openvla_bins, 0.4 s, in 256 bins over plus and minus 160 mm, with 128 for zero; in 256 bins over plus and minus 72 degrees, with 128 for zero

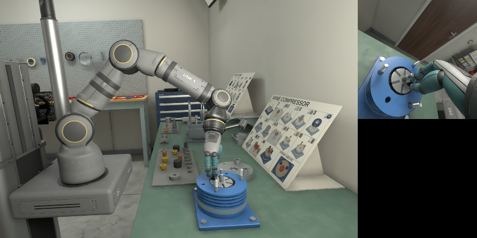R 96 151 580, 4 98 20, -42 19 -89, 0, tips 12 31 105, 20 44 105, 5 44 106. Base. Camera 368, -4 -98 -20

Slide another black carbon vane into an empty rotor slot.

129 132 129 128 128 128 0 128 128 128 128 128 128 128 128 128 128 128 128
